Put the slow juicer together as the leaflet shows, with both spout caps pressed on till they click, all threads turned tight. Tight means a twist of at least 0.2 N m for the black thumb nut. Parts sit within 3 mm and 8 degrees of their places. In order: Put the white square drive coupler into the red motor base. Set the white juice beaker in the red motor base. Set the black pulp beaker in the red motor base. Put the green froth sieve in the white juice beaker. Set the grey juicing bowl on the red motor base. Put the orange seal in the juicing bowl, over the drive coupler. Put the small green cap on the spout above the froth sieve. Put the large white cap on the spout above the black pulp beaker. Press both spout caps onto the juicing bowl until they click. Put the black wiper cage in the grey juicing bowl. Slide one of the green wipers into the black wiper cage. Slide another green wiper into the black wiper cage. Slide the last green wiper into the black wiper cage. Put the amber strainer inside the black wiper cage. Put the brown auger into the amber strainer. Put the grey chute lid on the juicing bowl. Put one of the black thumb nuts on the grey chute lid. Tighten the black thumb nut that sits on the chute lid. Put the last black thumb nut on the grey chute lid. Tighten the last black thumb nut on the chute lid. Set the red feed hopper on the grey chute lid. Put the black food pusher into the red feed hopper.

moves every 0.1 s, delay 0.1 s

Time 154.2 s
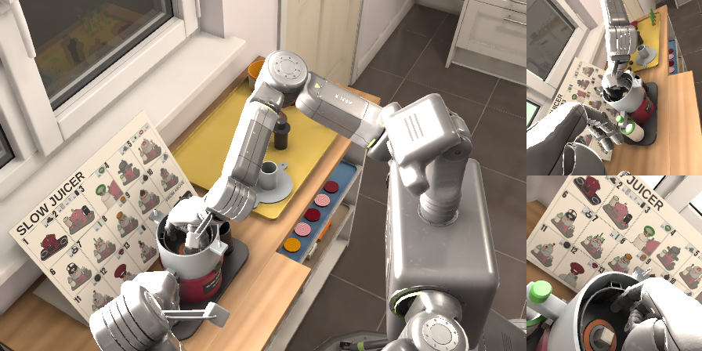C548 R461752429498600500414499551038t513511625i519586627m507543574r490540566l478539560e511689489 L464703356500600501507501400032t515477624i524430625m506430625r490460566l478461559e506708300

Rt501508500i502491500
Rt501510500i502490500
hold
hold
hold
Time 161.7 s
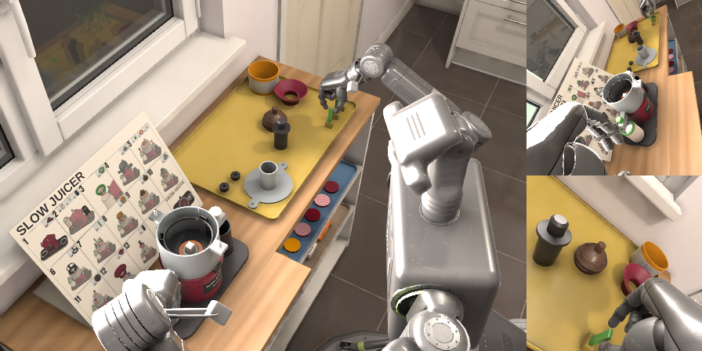C548 R551771562501600500414500551006t515531625i515562626m506543574r490540566l479539559e633755516 L464703357500600500507500400032t515477624i524430625m506430625r490460566l478461559e506709300

Rt500505500i500494500
Rt500502499i500497499
Rt501507497i501493497m500500499r500500499l500500499
Rt501513495i502488495m500500497r500500497l500500497
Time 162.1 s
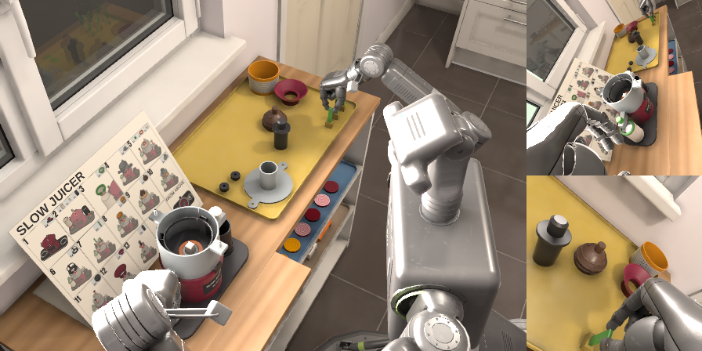C548 R551771562500600500414500551001t515534625i516558626m506543574r490540566l479539559e633755516 L464703357500600500507500400032t515477624i524430625m506430625r490460566l478461559e506709300

Rt502516495i503486495l501500497
R500498499t502515495m500500497r500500497
R500491499m500500497r500500497l501501498
R499482499i501485494m500500497l501500498
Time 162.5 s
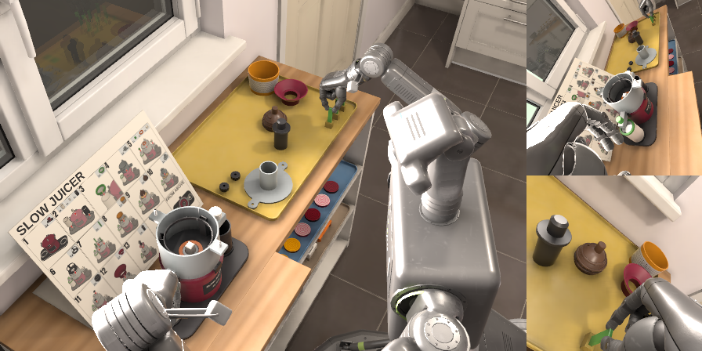C548 R551771562500600500414500551000t515536624i517557626m506543571r490540563l479539556e633755516 L464703357500600500507500400032t515477624i524430625m506430625r490460566l478461559e506709300

R497475498m500500497r500500497l500500498
R493472495m500500497l500500498e491491513
R482468488m500500497r500501497l500500498e484488519
R470464480e478483525
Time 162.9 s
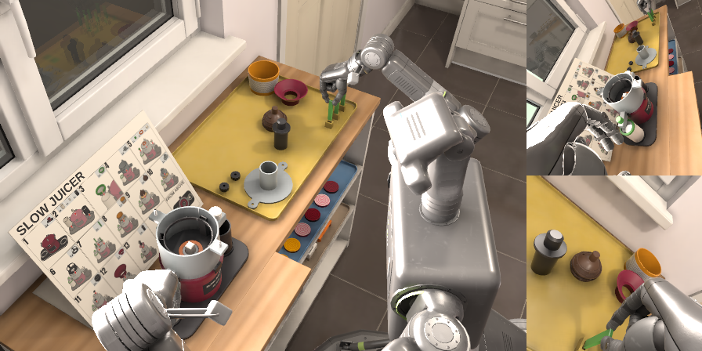C548 R549763562500600500414500551000t515536624i516557625m507544568r490540559l479540554e631752520 L464703357500600500507500400032t515477624i524430625m506430625r490460566l478461559e506708300

R462462474m500500497l500501498e472476530
R461464470
R462468465m500501498r499501499
R464471460
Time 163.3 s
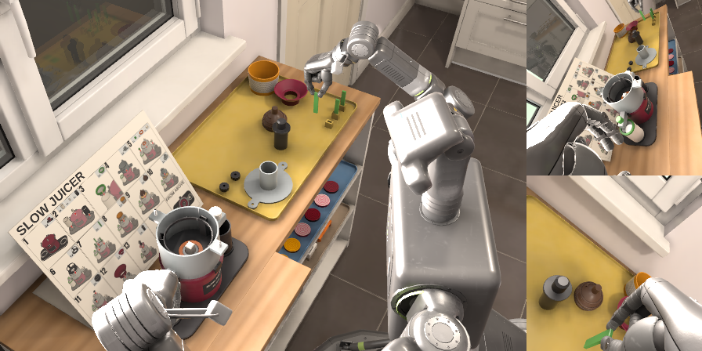C548 R536749552501600500414500551000t515536624i516557625m507544564r490541557l479540552e621743531 L464703357500600500507500400032t515477624i524430625m506430625r490460566l478461559e506709300

R466477455m500501499r500501499l500501499e467473521
R469482451
R470485448499499500500
R471486448r500501499
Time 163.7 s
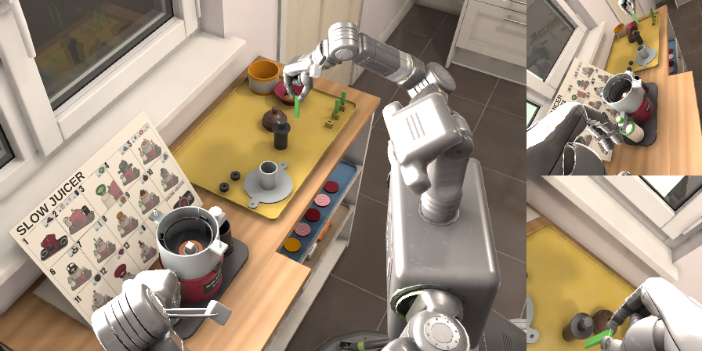C548 R522739535501600500414500551000t515536624i516557625m507545563r490542556l478541551e608731540 L464703357500600500507500400032t515477624i524430625m506430625r490460566l478461559e506709300

R471487448
R471487448
R471487448
R472486448e449454496
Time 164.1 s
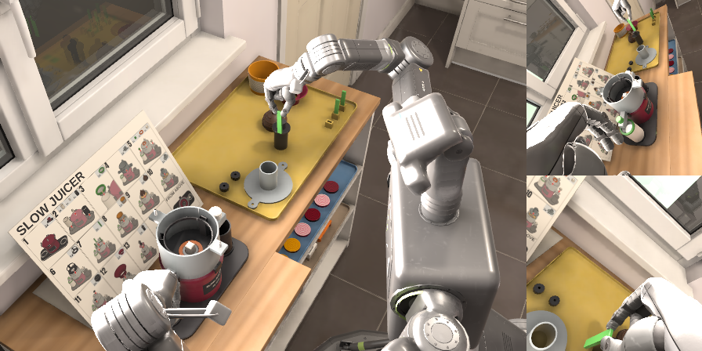C548 R510734514501600500413501550000t515536624i516557625m507545563r490543556l478542550e590715544 L464703357500600500507500400032t515477624i524430625m506430625r490460566l478461559e506709300

R471486448e446455490
R472486449e447456483
R472487448
R472486448
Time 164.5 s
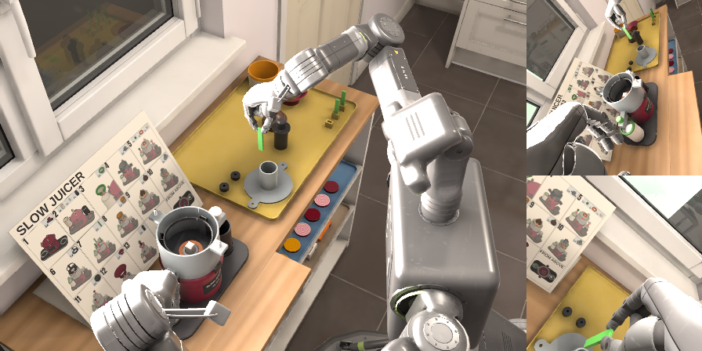C548 R498729493501600500414501550000t515536624i516557625m507545563r490543556l478542550e568697540 L464703356500600500507500400032t515477624i524430625m506430625r490460566l478461559e506709300

R472487448
R472487448e453470464
R472486448e456472460
R473486449e460476457
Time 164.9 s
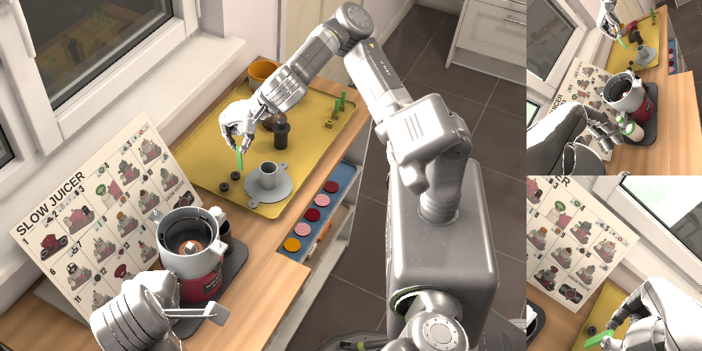C548 R486724472502600500414501550000t515536624i516557625m507545563r490543556l478542550e547683527 L464703356500600500507500400032t515477624i524430625m506430625r490460566l478461559e506709300

R473487449e463480455
R473489451
R475497454
R479508462499499501500
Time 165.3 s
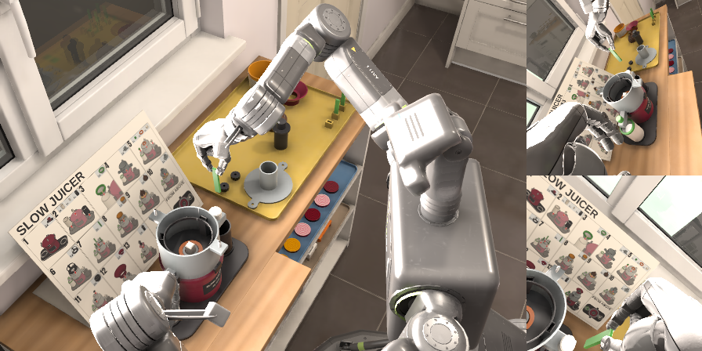C548 R474719451502600500414501550000t515536624i516557625m507545563r490543556l478542550e531674509 L464703356500600500507500400032t515477624i524430625m506430625r490460566l478461559e506708300

R488517479
R496519494
R501512502
hold
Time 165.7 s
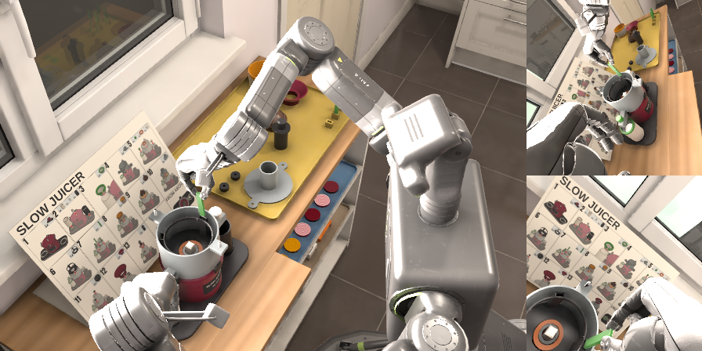C548 R468725440501600500413501550000t515536624i516557625m507545563r490543556l478542550e524676500 L464703356500600501507501400032t515477624i524430625m506430625r490460566l478461559e506708300

R501500501500500500500
hold
R501499501
R502499501500500501500
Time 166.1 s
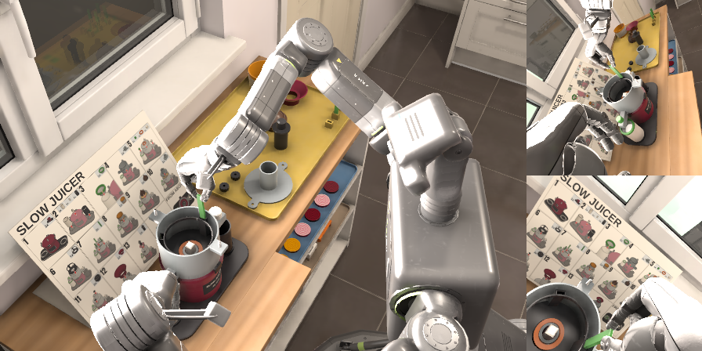C548 R468726440501600500413501550000t515536624i516557625m507545563r490543556l478542550e523677500 L464703356500600501507501400032t515477624i524430625m506430625r490460566l478461559e506708300

R503499502500501502500
R503500502501502503500
R502500502501502503500
R502502501501502502500e501497499
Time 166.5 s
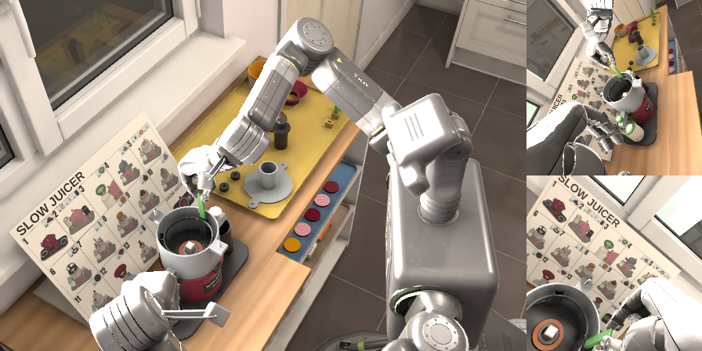C548 R468726441499600500414499551000t515536624i516557625m507545563r490543556l478542550e523676501 L464703356500600501507501400032t515477624i524430625m506430625r490460566l478461559e506708300

R502503502e501498499
R502504501
R501505501
R501504501
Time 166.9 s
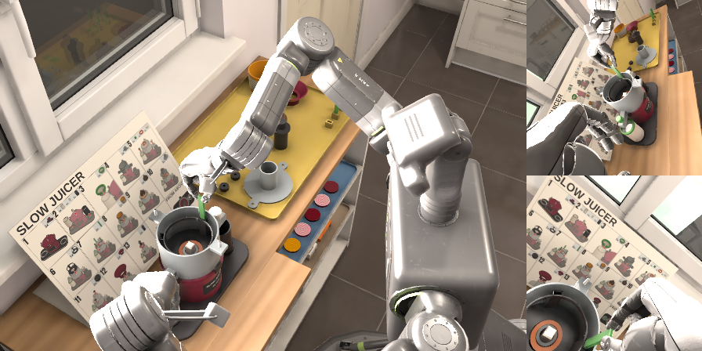C548 R468728441497600501415497552000t515536624i516557625m507545563r490543556l478542550e524676500 L464703356500600501507501400032t515477624i524430625m506430625r490460566l478461559e506709300

hold
hold
hold
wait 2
R502499503
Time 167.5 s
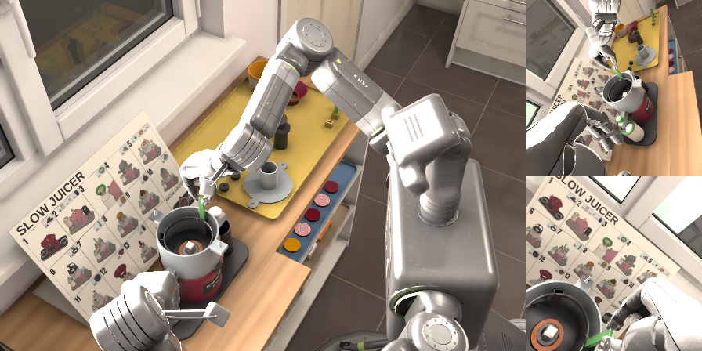C548 R468729441497600501415497552000t515536624i516557625m507545563r490543556l478542550e523676500 L464703356500600501507501400032t515477624i524430625m506430625r490460566l478461559e506709300

hold
hold
hold
R502507500
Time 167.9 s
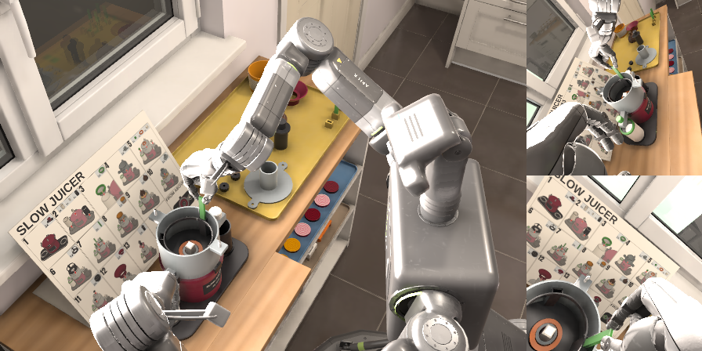C548 R469729442497600501415497552000t515536624i516557625m507545563r490543556l478542550e524677501 L464703356500600501507501400032t515477624i524430625m506430625r490460566l478461559e506709300

R502514500t501511497i502488496
R501520499t501509498i502490497
R501518499t501507498i501492497
R501515500t501507498i501493498r499500501l500500501
